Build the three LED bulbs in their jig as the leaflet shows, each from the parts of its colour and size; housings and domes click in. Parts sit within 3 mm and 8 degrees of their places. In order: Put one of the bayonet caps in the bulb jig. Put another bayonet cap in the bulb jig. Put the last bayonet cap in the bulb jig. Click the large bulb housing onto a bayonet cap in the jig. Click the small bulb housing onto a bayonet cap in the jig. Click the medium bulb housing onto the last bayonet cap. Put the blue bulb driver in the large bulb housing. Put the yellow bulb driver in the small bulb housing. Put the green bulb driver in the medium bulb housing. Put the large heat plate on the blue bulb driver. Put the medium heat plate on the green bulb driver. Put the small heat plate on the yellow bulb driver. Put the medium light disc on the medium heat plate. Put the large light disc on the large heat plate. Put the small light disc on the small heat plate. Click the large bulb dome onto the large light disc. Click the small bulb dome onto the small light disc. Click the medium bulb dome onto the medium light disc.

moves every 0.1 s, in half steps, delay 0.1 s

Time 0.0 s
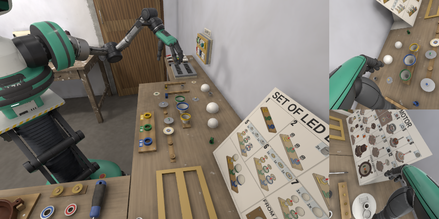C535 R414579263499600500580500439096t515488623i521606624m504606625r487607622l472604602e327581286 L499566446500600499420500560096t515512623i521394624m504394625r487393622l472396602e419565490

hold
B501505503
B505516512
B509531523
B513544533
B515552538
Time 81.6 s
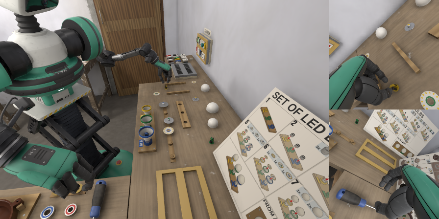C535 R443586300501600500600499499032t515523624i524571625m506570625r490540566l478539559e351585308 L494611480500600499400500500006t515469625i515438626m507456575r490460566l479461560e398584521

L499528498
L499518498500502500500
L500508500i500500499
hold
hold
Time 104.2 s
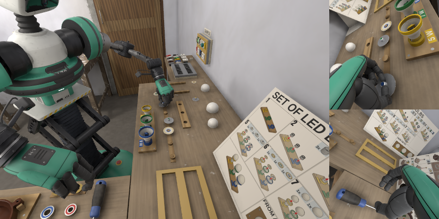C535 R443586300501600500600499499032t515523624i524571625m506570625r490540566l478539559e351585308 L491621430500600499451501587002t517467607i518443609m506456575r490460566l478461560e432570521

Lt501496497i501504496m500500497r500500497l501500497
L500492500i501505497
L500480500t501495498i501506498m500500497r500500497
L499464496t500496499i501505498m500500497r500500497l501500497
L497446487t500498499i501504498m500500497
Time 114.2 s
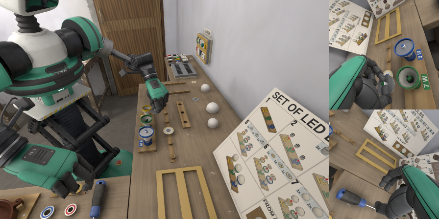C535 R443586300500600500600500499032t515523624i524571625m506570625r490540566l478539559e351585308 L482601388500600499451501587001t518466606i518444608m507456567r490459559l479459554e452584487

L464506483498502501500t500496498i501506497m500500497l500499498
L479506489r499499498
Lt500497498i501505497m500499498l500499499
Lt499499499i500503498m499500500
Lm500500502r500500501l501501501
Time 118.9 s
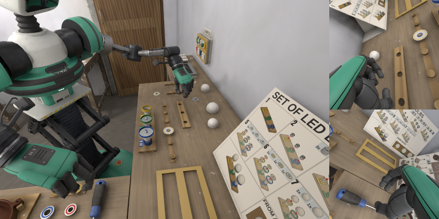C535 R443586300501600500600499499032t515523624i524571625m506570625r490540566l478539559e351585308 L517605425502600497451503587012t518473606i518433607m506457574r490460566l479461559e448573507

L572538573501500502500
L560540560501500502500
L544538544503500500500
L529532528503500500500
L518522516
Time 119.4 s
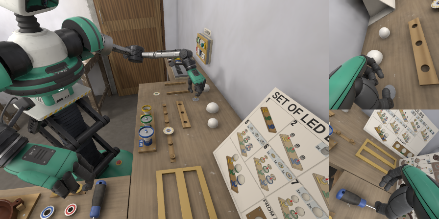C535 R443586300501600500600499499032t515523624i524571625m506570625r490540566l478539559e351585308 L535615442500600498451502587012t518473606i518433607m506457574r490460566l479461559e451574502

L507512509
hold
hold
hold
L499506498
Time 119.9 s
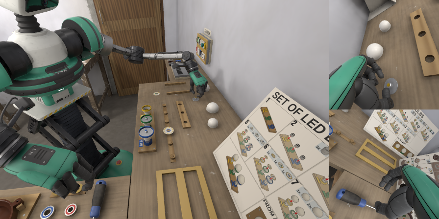C535 R443586300501600500600499499032t515523624i524571625m506570625r490540566l478539559e351585308 L537618444500600499451501587012t518473606i518433607m506457574r490460566l479461559e451574501

L499516498
L499524498
L499524498
L499520498
L500512500
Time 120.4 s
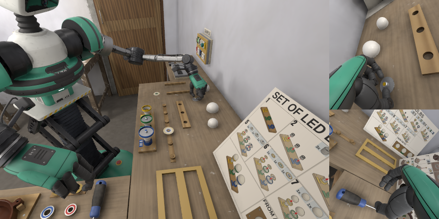C535 R443586300501600500600499499032t515523624i524571625m506570625r490540566l478539559e351585308 L537623444500600499451501587012t518473606i518433607m506457574r490460566l479461559e451576500

L500506500
hold
hold
L500498500
hold
hold
Lt500495500i500505500
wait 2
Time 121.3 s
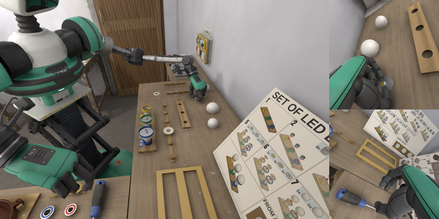C535 R443586300501600500600499499032t515523624i524571625m506570625r490540566l478539559e351585308 L537624444500600499451501587011t518472606i518434607m506457574r490460566l479461559e451576500

Li501505500
Lt500499500
Lt500498500i501505500
Lt500497500i500505500
Lt500497500i500505500
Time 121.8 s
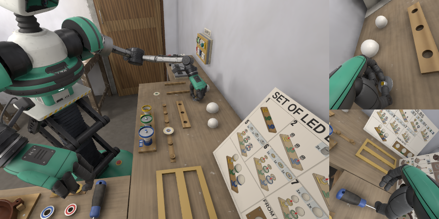C535 R443586300501600500600499499032t515523624i524571625m506570625r490540566l478539559e351585308 L537624444500600499451501587003t518467606i519441608m506457574r490460566l479461559e451576500

Lt500500499i500501499
Lt501497497i501503497m500500498r500500498l500499499
Lt501496497i501504497m500500497r500500497l501500497
Lm500500497l501499497
L500494500t500495499i501505498m500500497r500500497
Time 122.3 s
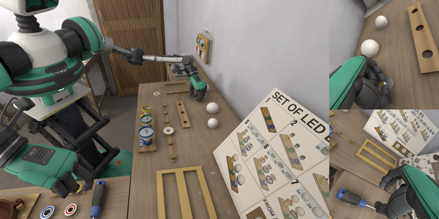C535 R443586300500600500600499499032t515523624i524571625m506570625r490540566l478539559e351585308 L537624444500600499451501587001t518466606i519443607m506457572r490460564l479461558e451576500

L500482500m500500497r500500497l501499498
L496464498498502501500t500495498i501506497m500500497l500500498
L491448495498508501500m500500497r500500497l500500498
L475436484500512500500
L452428471500514500500m500500497r500499497l500499498
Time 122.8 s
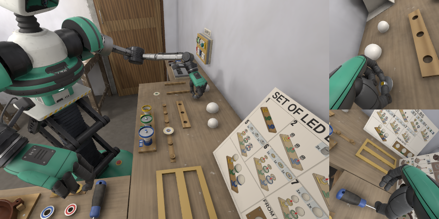C535 R443586300500600500600500499032t515523624i524571625m506570625r490540566l478539559e351585308 L536617443500600498453502588001t518466606i519443608m506457567r490460560l479460554e451574501

L432434459500514500500
L420446453500514500500e486480531
L414460448500514503500m500499498r500499498l500499499
L410470446500514503500
L408480445500514503500
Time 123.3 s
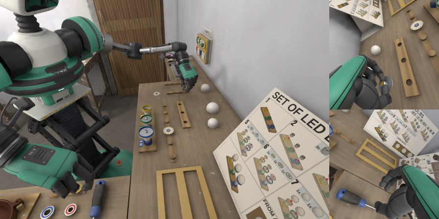C535 R443586300501600500600499499032t515523624i524571625m506570625r490540566l478539559e351585308 L521603434501600499463501593001t518466606i519443608m506457565r490459558l478459552e448570508

L406486444498514501500m500499499r499498499l500499499
L406490444498514501500
L406494444498514501500
L407500443498514501500
L407508443498514501500
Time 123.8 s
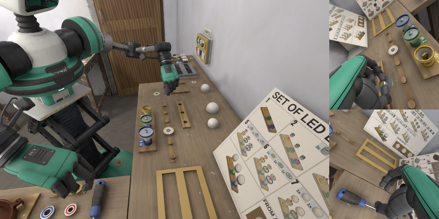C535 R443586300500600500600500499032t515523624i524571625m506570625r490540566l478539559e351585308 L497599420500600498475501597001t518466606i519443608m506455563r490457556l478458551e445569511

L415510450498514501500
L428514457498514501500
L447514468500512500500
L466514479501508502500
L480510488498506501500
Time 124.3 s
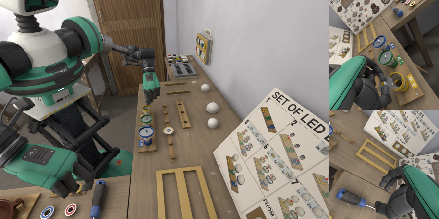C535 R443586300501600500600499499032t515523624i524571625m506570625r490540566l478539559e351585308 L474602406500600498488502599001t518466606i519443608m506455562r489457556l478458551e445574508

hold
hold
hold
L500502500500500497500
L499508498499500493500
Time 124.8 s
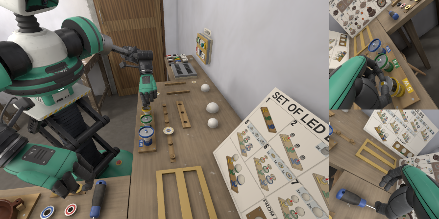C535 R443586300501600500600499499032t515523624i524571625m506570625r490540566l478539559e351585308 L472603405499600497491503600001t518466606i519443608m506455562r489457556l478458551e445575507

L499510498498500491500
L500510500
L500510500
L500510500
L500510500
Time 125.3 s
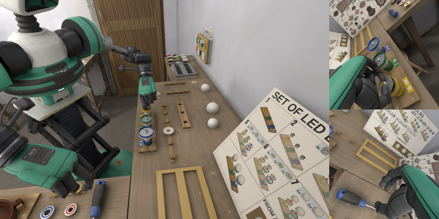C535 R443586300501600500600499499032t515523624i524571625m506570625r490540566l478539559e351585308 L472605405504600497491504600001t518466606i519443608m506455562r489457556l478458551e444576508

L500510500502500499500
L498508501
hold
hold
hold
Lt500498499i501503498
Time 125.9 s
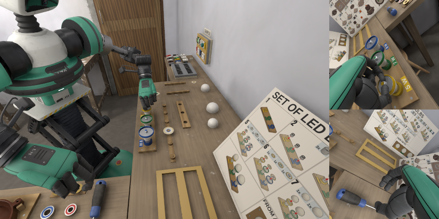C535 R443586300501600500600499499032t515523624i524571625m506570625r490540566l478539559e351585308 L472608405504600497491503600001t518466606i519443608m506455562r489457556l478458551e443576508

Lt501500500i500501500
Lt500501500i500499500
Lt500502500i500498500
Lt500503500i500497500
Lt500503500i500497500
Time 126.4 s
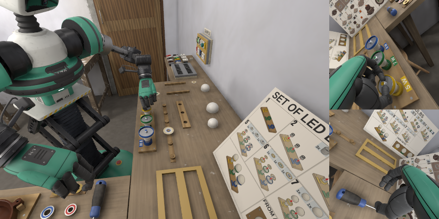C535 R443586300501600500600499499032t515523624i524571625m506570625r490540566l478539559e351585308 L472608405504600497491503600004t518467606i519441608m506455562r489457556l478458551e443576508

Li499496500m500501503r500501502l500501501
Lt499500500m500501506r501504504l501502505
Lr500501505l500502503
Lm500500506r500501503l500501504
Lm500500506r500499505l500500503
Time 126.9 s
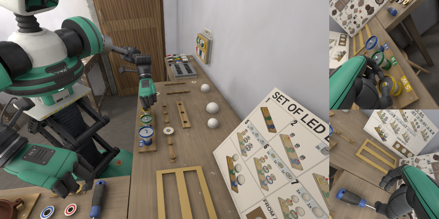C535 R443586300501600500600499499032t515523624i524571625m506570625r490540566l478539559e351585308 L472608405504600497491503600007t517469606i518437608m506456568r490459560l478460554e443576508

hold
hold
L500486500t500505500i499495499m500500501r500500502l501500501
L501472504t499510501i498489499
L504462525t498513502i498486500r500501501l500500501
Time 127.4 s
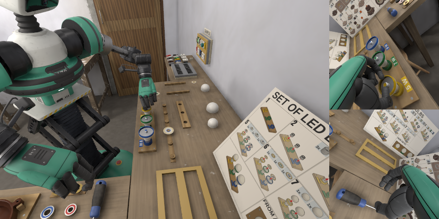C535 R443586300501600500600499499032t515523624i524571625m506570625r490540566l478539559e351585308 L472607405504600497491503600009t517470606i518436608m506456573r490459564l478460557e444576508

L509462547500500503500t498511502r500501501l500501501
L508476559t499506500
L508490565501500502500
L508496565l501500501
L507498558e474404548
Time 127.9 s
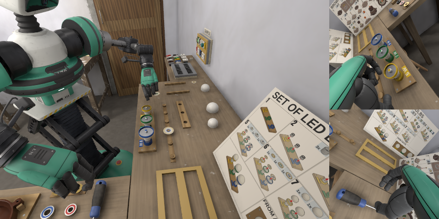C535 R443586300501600500600499499032t515523624i524571625m506570625r490540566l478539559e351585308 L474600418503600497491503600030t516484607i516422608m506456574r490460566l478461559e440563519

L507502548501502502500e472460529
L506504543e462526517
L506506546e455554510
L506506546e455550507
L507508551
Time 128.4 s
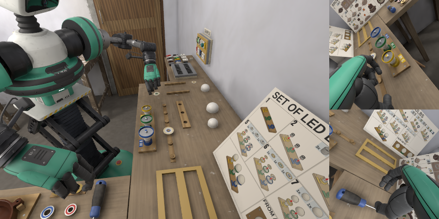C535 R443586300501600500600499499032t515523624i524571625m506570625r490540566l478539559e351586308 L475600431503600497491503600030t516484607i516422608m506456574r490460566l479460560e431558526

L510516571501498502500
L512530597502498503500
L512544610502500503500
L511550605
L511554585504500502500
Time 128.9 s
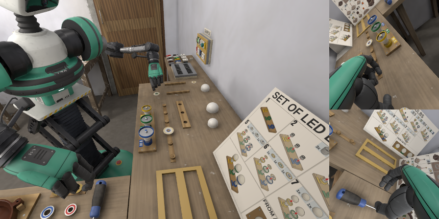C535 R443586300501600500600499499032t515523624i524571625m506570625r490540566l478539559e351586308 L478608453501600497491503600030t516484607i516422608m506456574r490460566l479460560e414572527

L508552562505500503500
L505544539
L503534523
L503518510
hold
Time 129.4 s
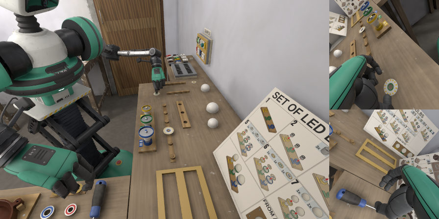C535 R443586300501600500600499499032t515523624i524571625m506570625r490540566l478539559e351586308 L480619465500600499491501600030t516484607i516422608m506456574r490460566l479460560e407575526

L500500500
hold
hold
L500504500e502494503
L499508498
L499510498
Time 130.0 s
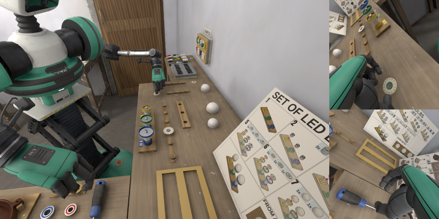C535 R443586300501600500600499499032t515523624i524571625m506570625r490540566l478539559e351586308 L480620465500600499491501600030t516484607i516422608m506456574r490460566l479460560e407575527

L500510500
L500512500
L498512501498502501500
L498512501
L500510500
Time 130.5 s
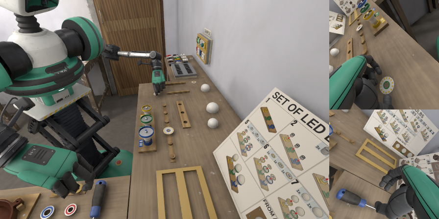C535 R443586300501600500600499499032t515523624i524571625m506570625r490540566l478539559e351586308 L480623465499600499491501600030t516484607i516422608m506456574r490460566l479460560e407575526

L500510500
L499510498
hold
L500500500
Lt501500500
L500500500
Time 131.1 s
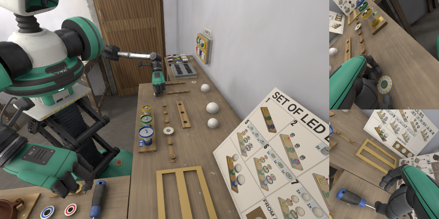C535 R443586300501600500600499499032t515523624i524571625m506570625r490540566l478539559e351586308 L480625465499600499491501600030t515484607i516422608m506456574r490460566l479460560e407576526

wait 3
Lt500498499i500502500
Lt501496499i501504500
Lt501495500i501505500
Lt501495500i501505500
Li500505500
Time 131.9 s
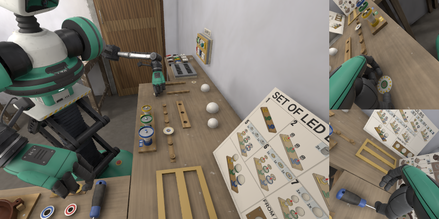C535 R443586300501600500600499499032t515523624i524571625m506570625r490540566l478539559e351586308 L480625465499600499491501600024t517480607i517426608m506456574r490460566l479460560e407576526

L500500500t500498500i500505500
Lt500499500i501505500
Lt499502499i500501499
L500502500t500498499i501503499m500500498r500500498l500500498
Lm500500497r500500497
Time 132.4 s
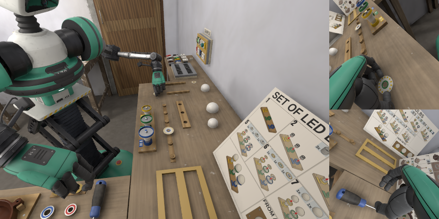C535 R443586300501600500600499499032t515523624i524571625m506570625r490540566l478539559e351586308 L480625465499600499491501600020t517479607i517431608m506456574r490460566l479460560e407576526

Lt500496499i500504499m500500497l500500497
Li500505499m500500497r500500497
Lm500500497r500500497l501500498
L500502500m500500497r500500497l501499498
hold
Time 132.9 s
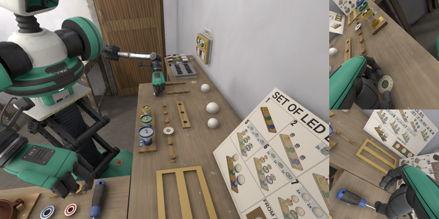C535 R443586300501600500600499499032t515523624i524571625m506570625r490540566l478539559e351586308 L480625465499600499491501600020t517478607i517430608m506456569r490460561l479460556e407576526

Lm500500497r500499497l500500498
hold
Lm500499497l500500498
hold
Lr499499499l500499499
hold
L500500500
L500494500
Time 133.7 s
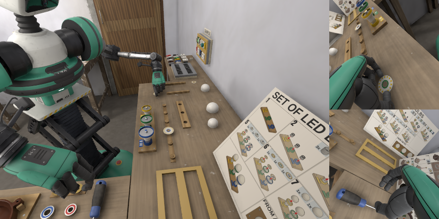C535 R443586300501600500600499499032t515523624i524571625m506570625r490540566l478539559e351586308 L480625465499600499491501600020t517478607i517430608m507455564r490459558l479459552e407576526

L500486500
L500470497500506500500
L499452493500514500500
L499436476500518500500
L497428454500518500500
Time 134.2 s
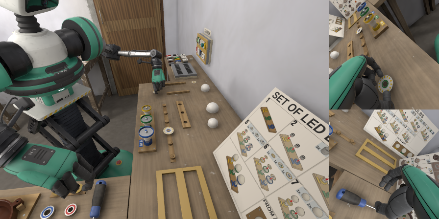C535 R443586300501600500600499499032t515523624i524571625m506570625r490540566l478539559e351586308 L480619464499600499496501600020t517478607i517430608m507455564r490459558l478459552e408575527

L497430431500518500500
L495440415500518500500e572454502
L493452404498518501500e583438499
L492462399497518500500e588418495
L494476421497514500500e572418492
